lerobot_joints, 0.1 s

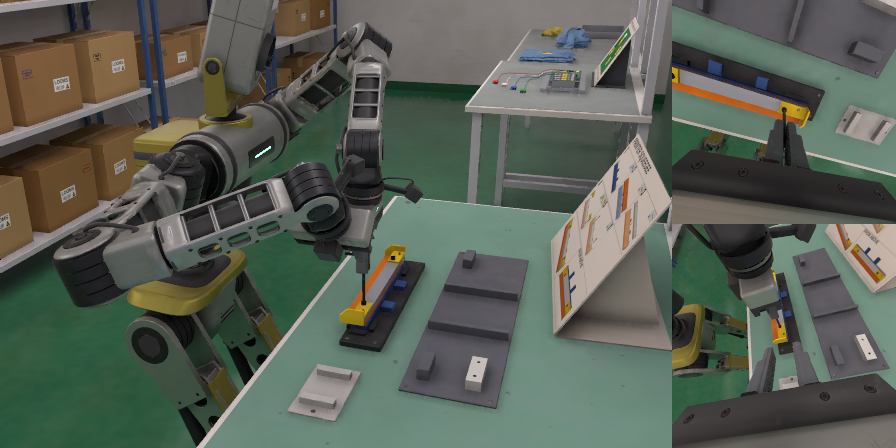R joints 71 82 -54 112 -48 82 -56, 361 -248 206, 1 71 -71, 100 -2 0, 26. L joints 130 -14 -118 87 -43 63 81, 345 -118 124, 0 0 -100, 6 -100 0, 5. Torso joints 373. Base. Camera 652 -1183 650, -29 88 -38, 95 31 -1
{"right_j1.pos": 71.2, "right_j2.pos": 81.8, "right_j3.pos": -54.3, "right_j4.pos": 111.8, "right_j5.pos": -48.2, "right_j6.pos": 81.8, "right_j7.pos": -55.9, "right_grip.pos": 23, "left_j1.pos": 129.7, "left_j2.pos": -13.5, "left_j3.pos": -118.4, "left_j4.pos": 86.6, "left_j5.pos": -43.1, "left_j6.pos": 62.8, "left_j7.pos": 80.9, "left_grip.pos": 4, "t1.pos": 373.1, "forward.pos": 0.0, "left.pos": 0.0, "turn_left.pos": 0.0}

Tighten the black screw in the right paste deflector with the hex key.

{"right_j1.pos": 71.2, "right_j2.pos": 81.8, "right_j3.pos": -54.3, "right_j4.pos": 111.7, "right_j5.pos": -48.2, "right_j6.pos": 81.8, "right_j7.pos": -55.9, "right_grip.pos": 23, "left_j1.pos": 128.0, "left_j2.pos": -12.7, "left_j3.pos": -117.0, "left_j4.pos": 86.9, "left_j5.pos": -45.8, "left_j6.pos": 63.7, "left_j7.pos": 72.6, "left_grip.pos": 0, "t1.pos": 373.1, "forward.pos": -0.1, "left.pos": 0.0, "turn_left.pos": 0.0}
